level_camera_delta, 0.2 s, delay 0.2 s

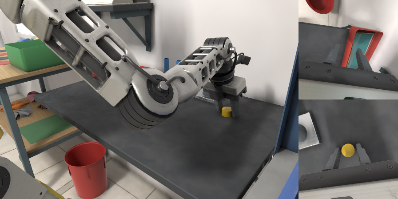R 224 317 610, 29 93 23, 64 -1 -77, 43. L -301 229 984, 33 88 34, 62 -47 63, 45. Base. Camera 335, -2 41 91, 100 4 0

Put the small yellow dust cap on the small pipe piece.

R500500500500500500481 L500500500 B500500500
